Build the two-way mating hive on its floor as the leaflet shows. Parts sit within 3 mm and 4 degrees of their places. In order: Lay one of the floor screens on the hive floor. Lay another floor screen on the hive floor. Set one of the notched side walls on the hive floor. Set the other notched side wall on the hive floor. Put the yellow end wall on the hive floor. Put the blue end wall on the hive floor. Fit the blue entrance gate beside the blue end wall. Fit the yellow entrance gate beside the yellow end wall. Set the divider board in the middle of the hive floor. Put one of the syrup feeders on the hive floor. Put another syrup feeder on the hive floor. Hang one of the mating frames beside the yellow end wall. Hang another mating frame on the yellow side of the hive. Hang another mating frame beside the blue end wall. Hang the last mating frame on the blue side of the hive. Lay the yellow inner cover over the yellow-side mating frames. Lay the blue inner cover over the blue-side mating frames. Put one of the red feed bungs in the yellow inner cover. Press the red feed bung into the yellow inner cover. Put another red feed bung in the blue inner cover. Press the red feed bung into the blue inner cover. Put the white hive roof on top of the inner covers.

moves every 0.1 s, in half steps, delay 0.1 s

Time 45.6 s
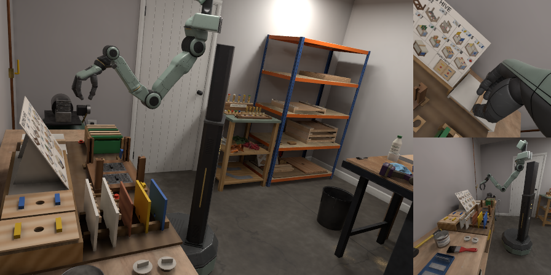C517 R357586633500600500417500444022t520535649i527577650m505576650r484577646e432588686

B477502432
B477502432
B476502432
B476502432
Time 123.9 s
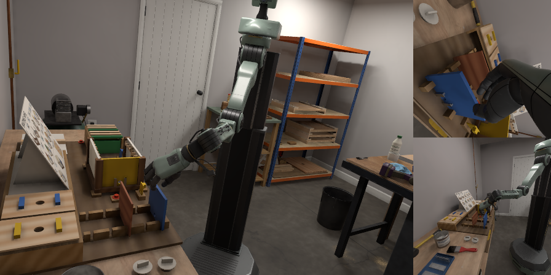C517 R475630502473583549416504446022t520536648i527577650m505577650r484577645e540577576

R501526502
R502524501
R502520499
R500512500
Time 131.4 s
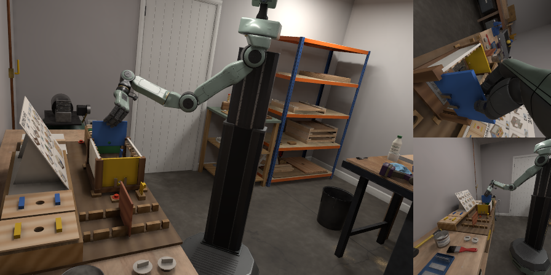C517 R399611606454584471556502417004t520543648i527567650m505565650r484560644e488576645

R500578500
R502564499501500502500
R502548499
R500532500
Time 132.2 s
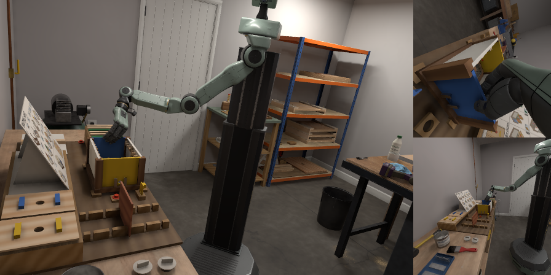C517 R398631606453583471556503417004t520543648i527567650m505565650r484560644e490578645

R500504500t501508498i500495499m500497499
Rt501500500i500499500m500499500
Rt500499500i500501500m500501500r500501500
hold
R500502500t500500499i500501500m500502500r500502500
Rt500499500i500501500r500502500
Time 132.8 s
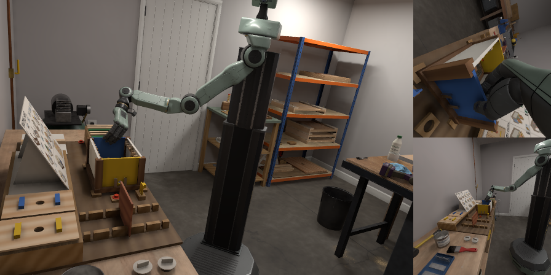C517 R398631606453584471556503417007t520541648i527568650m505566650r484561644e490578645

Rt500495500i500506500m500505500r500506500
Rt500493500i500508499m500508499r500512501
Rt500496500i500506500m500507500r500511501
Rt500499500r500508501
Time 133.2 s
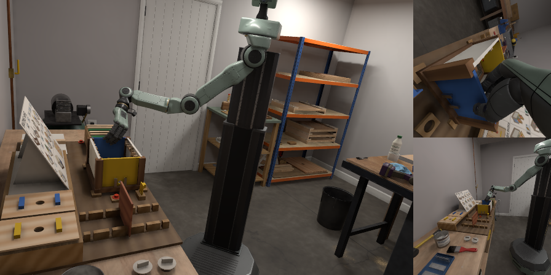C517 R399631606453584471556503417019t519536648i527575650m505573649r484571645e490579645

Rt500501500
Rm500501500
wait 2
R500482500
R500466500
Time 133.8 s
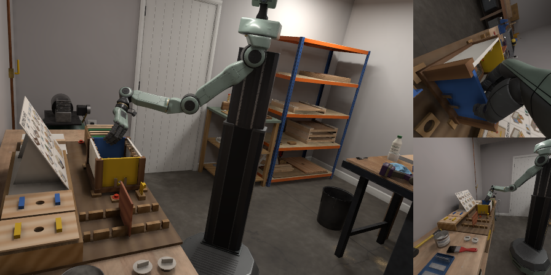C517 R399631606453584471556503417021t519536648i527576650m505576650r484576646e490579645

R500462500
R502468499
R500482500
hold
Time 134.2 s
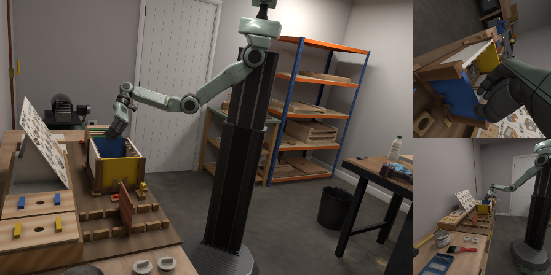C517 R399624606453584471556503417021t519536648i527576650m505576650r484576646e490578645

R500500500
hold
hold
Rt500495502i500507502m500496497r500500499
Rt500481503i498523503m501483483r500488491
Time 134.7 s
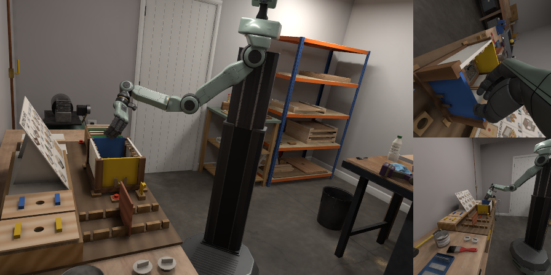C517 R398623606453584471556503417021t519536648i527576650m505576650r484576646e490578645

Rt500466502i495535501m502479463r502473470
Rt501463499i494536497m503483452r503473447
Rt500470496i495526495m502494461r502488449
Rm501500480r500502471
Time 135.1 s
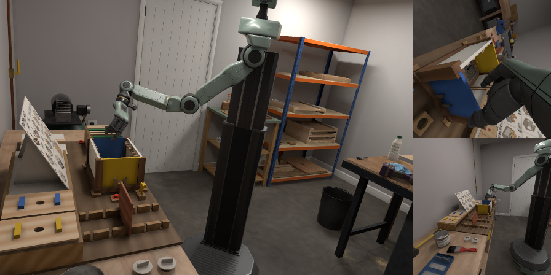C517 R398623606453584471556503417060t520504651i522612652m507553611r486548612e490578645

Rm500501492r500502489
Rr500500496
Rt500506501i500498500
R499498498501506498500t500510501i499495501
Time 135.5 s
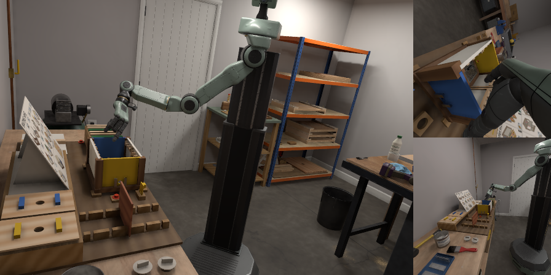C517 R399623606453584471556503417082t519488647i520625648m508553590r487548581e490578645

R501496498501514496500t500512501i499492501
R501496498502522493500t500511500i500491501
R501494496504530491500t500510500i500490501
R501494496506534490500t500510500i500490500
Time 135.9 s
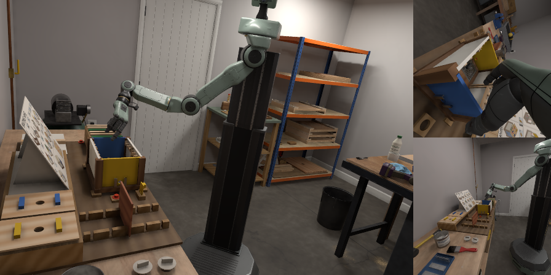C517 R398622606454585477547502412064t519501649i519616650m508553590r487548580e492580645

R501494496504534491500t500510500i500490500
R499494496503534489500t500511500i500490500
R499494498503534489500t500510500i500490500
R499494498501534489500t500510500i500489500
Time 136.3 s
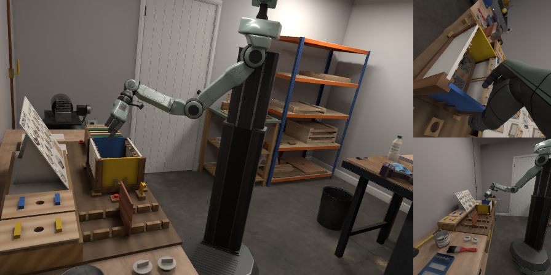C517 R399621605457590492523502403045t519514649i519603650m508553590r487548580e496584642

R499494498499534490500t500509500i500489500
R499494498499534490500t500509500i500489500
R499494498499534488500t500508500i501489500
R499492498499534488500t500502499i500495499r500500499
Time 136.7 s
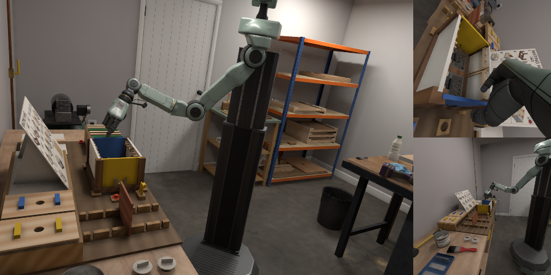C517 R399620606464593503497502400026t519525649i519589650m508553589r487548580e499586641

R500492500499534488500t500498500i500499500
R500494500497534490500t500501500i500498500
R498494501495534491500t500503500i500496500
R499494502495534489500t501511498i501489498m500500497r500500497
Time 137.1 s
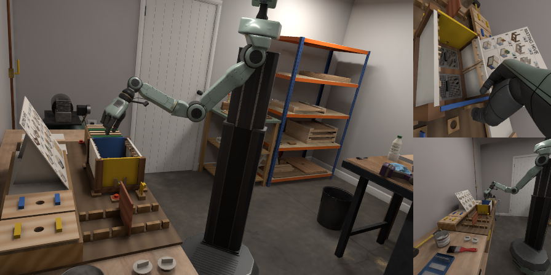C517 R399619606474596510471502404022t519527649i520584650m508553589r487548579e500586639

R501492502495534489500t500501500i500499500m500499500r500500501
R501494502495534491500m500500501r500500501
R501494502494534491500i499505501m500500502
R501492502494534491500
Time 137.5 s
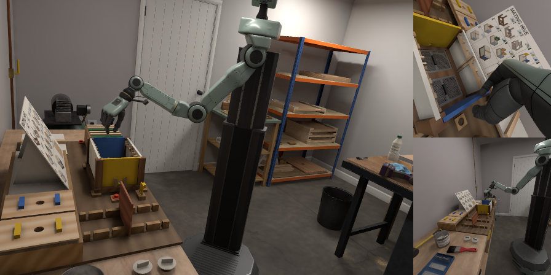C517 R399618606485598511447502415015t520532648i520580650m508552589r487548579e501587638

R501492504494534491500
R502492506492534492500
R502494506490534494500
R502494506490534494500
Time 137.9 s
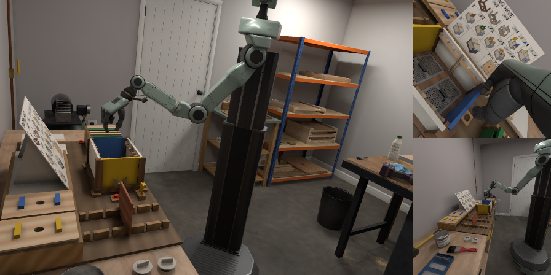C517 R400616607495600508426501432017t519530649i520581650m508553590r487548579e502588637

R502492508492534494500
R502492508490534494500
R504494507490534494500
R505492509491534496500
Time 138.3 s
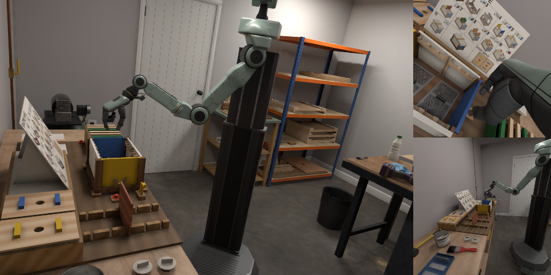C517 R400615608500600501411501454017t519530649i520581650m508553590r487548579e504589637

R505492509489534497500
R505494511489534497500
R506494513489534497500
R506492513489534499500
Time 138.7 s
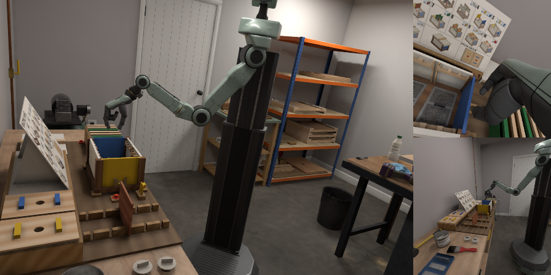C517 R401613610503600492402501479017t519530649i520581650m508553590r487548579e506591637

R506492515489534499500
R509492516490534501500
R510492520490536501500
R511494524488534501500
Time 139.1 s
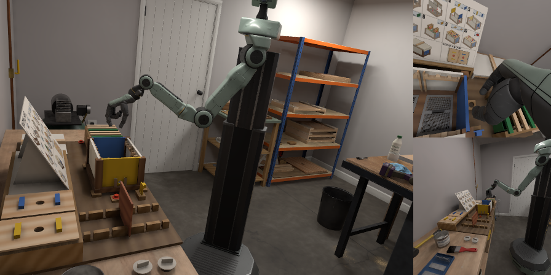C517 R402611613500598483400501506017t519530649i520581650m508553590r487548579e510593637

R512496530488534503500
R515500539491534505500
R518508549491534505500
R519522553489534505500
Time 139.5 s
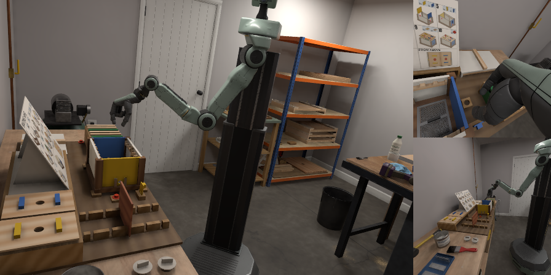C517 R405610620492597475405500532017t519530649i520581650m508553590r487548579e515596639

R518536549489534505500
R516546535491534505500
R514550521491536506500
R511554511491536506500
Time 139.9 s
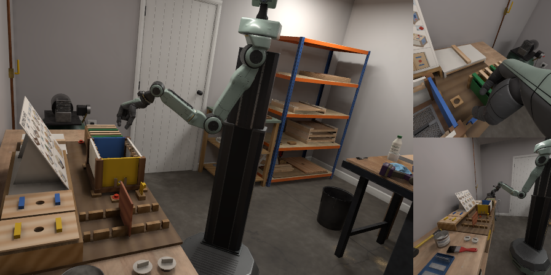C517 R408617630481594471417501556017t519530649i520581650m508553590r487548579e525601641

R510554506494534508500
R509558502494534508500
R508562500494534510500
R506564498494534510500
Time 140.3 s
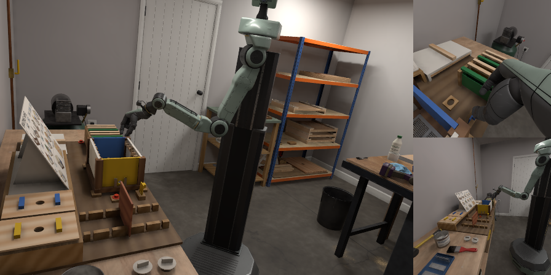C517 R410629632468590472435500576018t519530649i520581650m508553590r487548579e533603640

R506564498494530508500
R502552499496520507500
R501538498499512504500
R502520499
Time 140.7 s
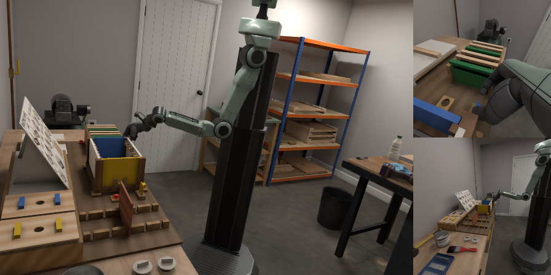C517 R410643632456587476452500588018t519530649i520582650m508553590r487548579e537604639

hold
hold
hold
R502514499499502498500
R502528499
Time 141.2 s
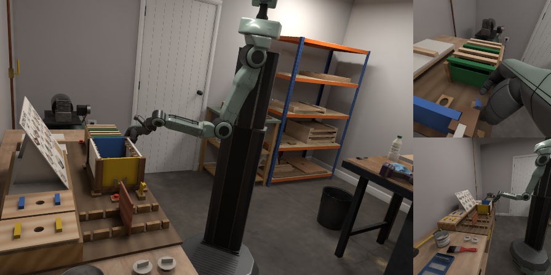C517 R410645632455587478455500589018t519530649i520581650m508553590r487548579e537604639

R502530499
R502526499
R502516499
hold
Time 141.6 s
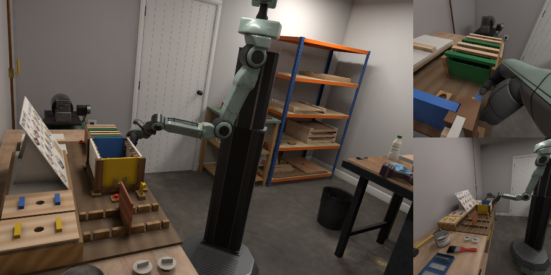C517 R411651632456587478455500589018t519530649i520581650m508553590r487548579e537604639

hold
Rt500502500i500498500
Rt500505500i500495500
Rt500505500i501495500
Rt500505500i501495500
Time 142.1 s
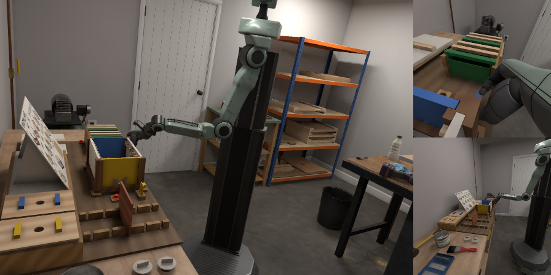C517 R411652632456587478455500589015t519532649i520580650m508553590r487548579e537604639

Rt500504500i501495500
Rt500504500i500495500
Rt500504500i500495500
Rt500503499i500496499
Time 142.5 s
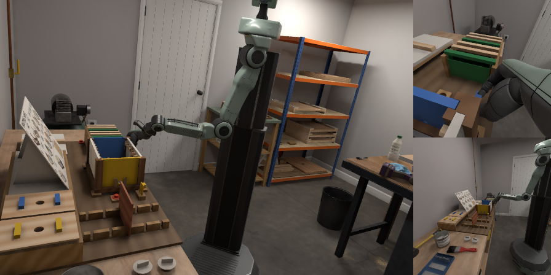C517 R411652632456587478455500589007t520537649i521574650m508553590r487548579e537604639

Rt501510497i502490496m500500497r500500497
Rt502516495i503484494m500499496r500500496
Rt502517494i503484494
Rt501517495i502484495m500500496r500500497
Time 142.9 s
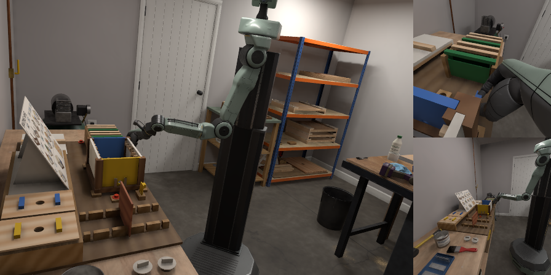C517 R411652632456587478455500590005t520538648i522572650m508552587r487548577e537604639

Rm500500496r500500497
Rm500500496r500500497
Rt502517495i503483494m500500496r500501497
R500498500m500500496r500501497
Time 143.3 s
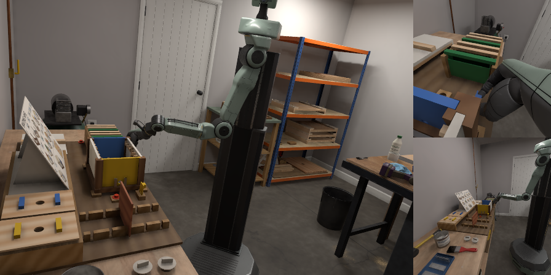C517 R411652632456587478455500590004t519539648i521572650m508552582r487548573e537604639

R500482500
R500466500m500500497r500501497
R500462500500492500500
R500468500500482500500m500501498r500501498
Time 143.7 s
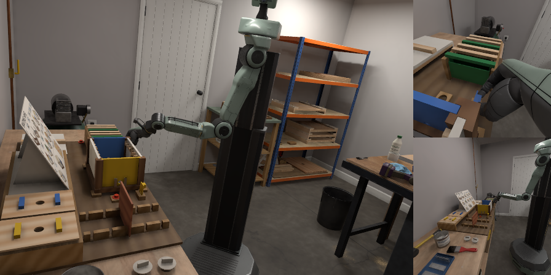C517 R411648632456587478455500590004t519539648i521572650m508552578r487550570e537604639

R499472502500474500500
R497474505500468500500
R497472503498464501500
R496474501498464501500
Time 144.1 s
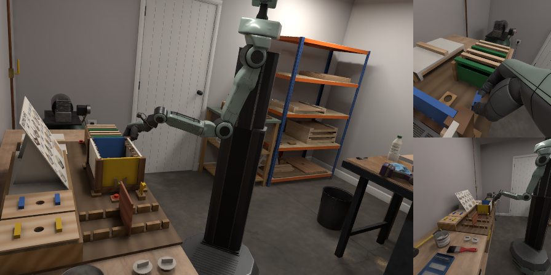C517 R411642632461587470440500580005t519539648i521572650m508553576r487551568e539605641

R496476499501464502500
R496478499501464502500
R494478500500464500500
R492476500500464500500
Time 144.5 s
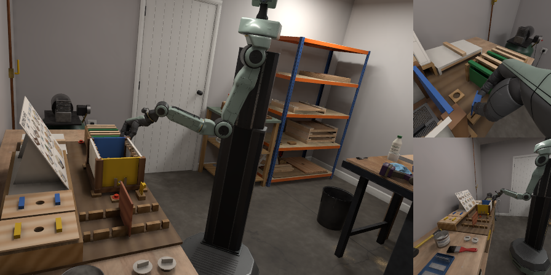C517 R410636631470587460420500560005t519539648i521572650m508553576r487551568e538605644

R491478498500464500500
R493480496500464500500
R490478494498466501500
R490480492500466500500
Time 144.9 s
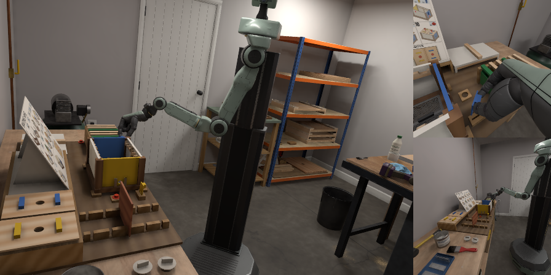C517 R409631630482587454407500536005t519539648i521572650m508553576r487551568e533603646

R487480489500464500500
R486480487500464500500
R481480484500464500500
R477480477500464500500
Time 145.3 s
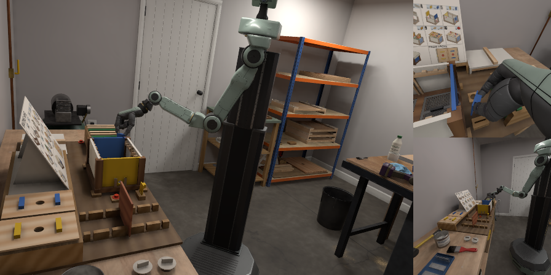C517 R407627628495587451400500509005t519539648i521572650m508553576r487551568e523600649

R470482467498466501500
R466490458498466501500
R462506450500466500500
R461522448500468500500
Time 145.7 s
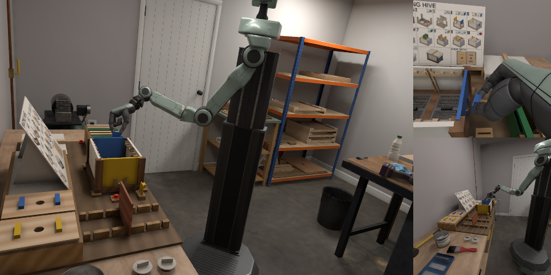C517 R401624621509587451402500482005t519539648i521572650m508553576r487551568e509593650

R468532459500470500500
R481536474500472500500
R492530488500480500500
R499520496501490502500
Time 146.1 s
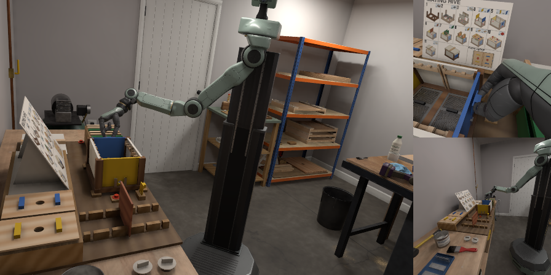C517 R395630612521586455409501458005t519539648i521572650m508553576r487551568e495582649

R500510500
hold
R501500502500500500500
hold
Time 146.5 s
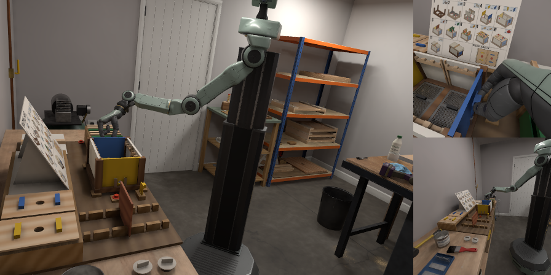C517 R395633611523587456411500454005t519539648i521572650m508553576r487551568e492580649

R500500500
hold
hold
R501502498502502501500
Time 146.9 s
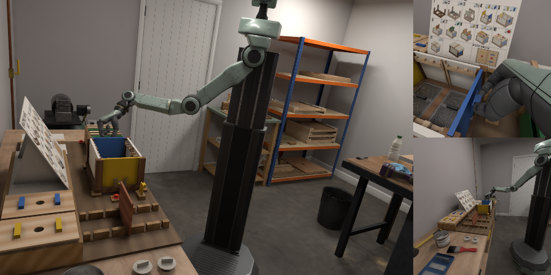C517 R395633611523587456411500454005t519539648i521572650m508553576r487551568e492580649

R501504498504502501500
R501504496504502501500
R501502496504502501500
R501502496506502500500
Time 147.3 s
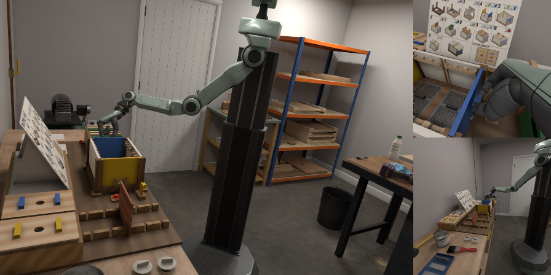C517 R395634611522588457411500455005t519539648i521572650m508553576r487551568e493581649

R501504496504502501500
R501508498502502501500
R502514499
R500516500
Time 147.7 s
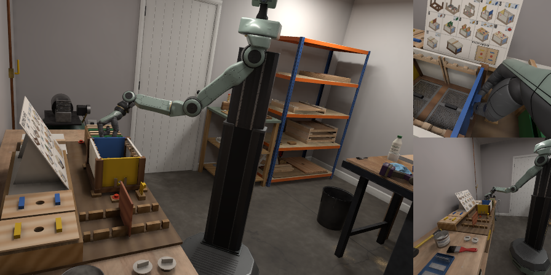C517 R395635610521589460410501457005t519539648i521572650m508553576r487551568e494582647

R500514500
R500508500
hold
hold
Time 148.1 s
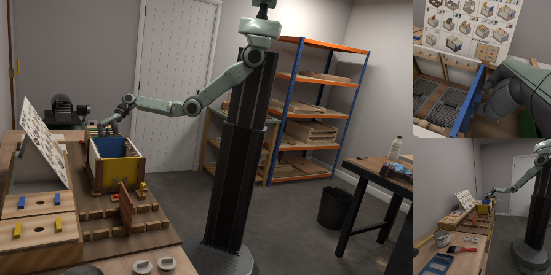C517 R395638610521589460410501457005t519539648i521572650m508553576r487551568e494582647

hold
R500512500
R500524500
R500528500501500502500
R500526500
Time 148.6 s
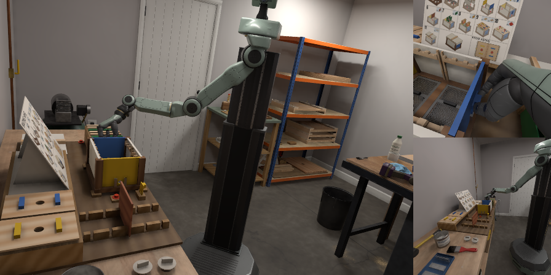C517 R395640610521589460410501457005t519539648i521572650m508553576r487551568e494582647

R502522499
R502516499
hold
hold
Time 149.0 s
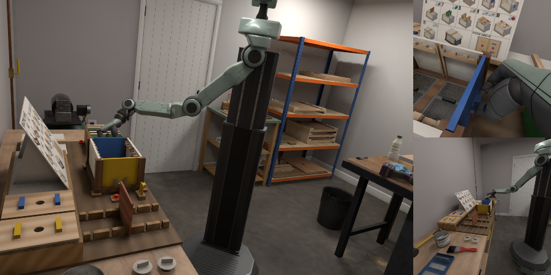C517 R395645610520590460410501457005t519539648i521572650m508553576r487551568e494581647

hold
R500508500
R500512500498500499500
hold
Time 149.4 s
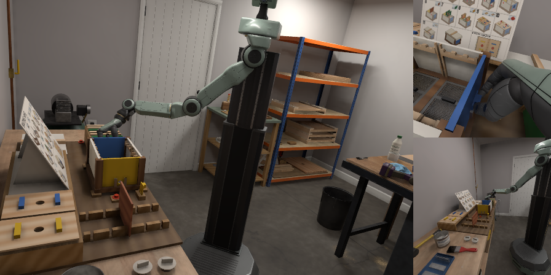C517 R395645610520590460410500457005t520539648i522572650m508553576r487551568e493581647

R503510497
hold
hold
Rt501509498i501492498
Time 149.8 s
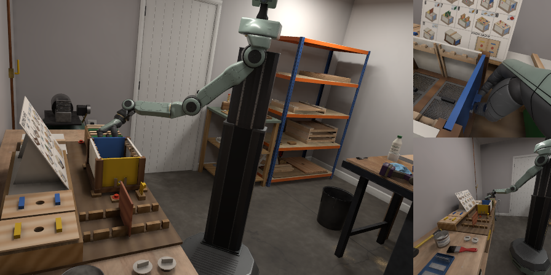C517 R394645611520589459410500457005t520539648i522572650m508553576r487551568e493581648

Rt501500500i500499500
Rt500499500i500501500
hold
Rt500499500i500500499
Ri500501500
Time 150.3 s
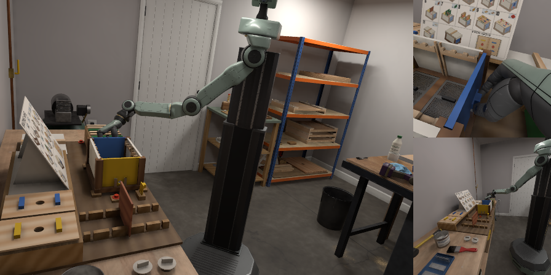C517 R395647610520589459410501457008t520537649i521574650m508553576r487551568e493581648

Rt500496500i500504500
hold
Rt500496500
Rt500497500
